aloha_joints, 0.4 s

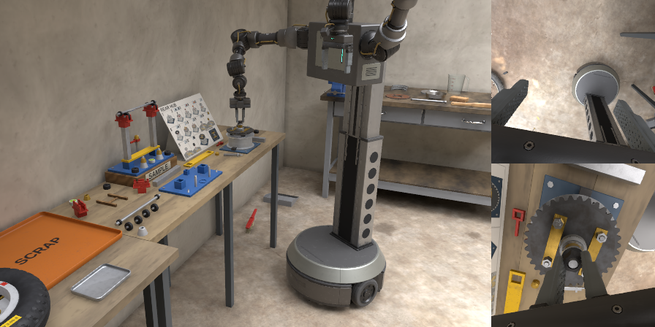R joints 87 60 -121 114 -60 -14 -103, 391 -409 156, 0 0 -100, -90 45 0, 21. L joints -27 140 38 112 -72 39 146, 448 374 540, 0 0 -100, 0 -100 0, 110. Torso joints 903. Base. Camera 1612 1609 785, -49 -80 -35, -85 53 0
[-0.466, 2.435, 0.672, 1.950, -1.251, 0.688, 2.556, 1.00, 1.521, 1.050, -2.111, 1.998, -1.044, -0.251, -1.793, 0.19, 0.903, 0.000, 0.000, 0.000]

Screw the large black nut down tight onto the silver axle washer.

[-0.464, 2.437, 0.671, 1.945, -1.253, 0.692, 2.551, 1.00, 1.494, 1.061, -2.056, 1.995, -1.075, -0.247, -0.865, 0.00, 0.901, 0.000, 0.000, 0.000]
